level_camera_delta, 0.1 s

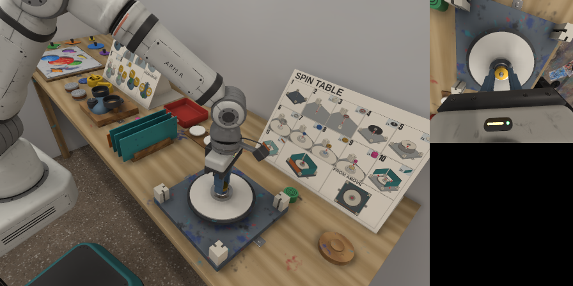R 37 504 484, -1 100 0, -47 -1 -88, 28. Base. Camera 1443, 2 61 79, 100 -4 0

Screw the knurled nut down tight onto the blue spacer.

R499500500500564500472 B500500500
